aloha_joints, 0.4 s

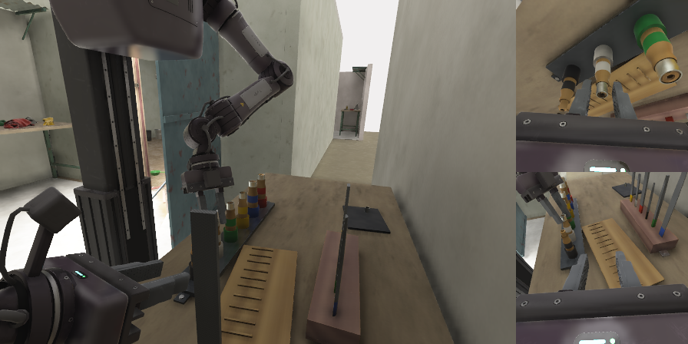R joints 31 75 -97 83 2 58 29, 305 -295 161, 16 91 -37, 98 -18 0, 38. L joints 43 24 -115 108 -14 -62 -90, 229 -39 103, 30 -25 -92, 64 77 0, 29. Torso joints 930. Base. Camera 505 -513 379, -33 90 -28, 94 34 2
[0.744, 0.424, -2.008, 1.881, -0.237, -1.079, -1.573, 0.26, 0.541, 1.311, -1.685, 1.443, 0.034, 1.020, 0.505, 0.34, 0.930, 0.000, 0.000, 0.000]

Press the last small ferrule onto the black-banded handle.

[0.734, 0.435, -1.978, 1.895, -0.273, -1.087, -1.566, 0.27, 0.541, 1.311, -1.685, 1.443, 0.034, 1.020, 0.505, 0.34, 0.930, 0.000, 0.000, 0.000]
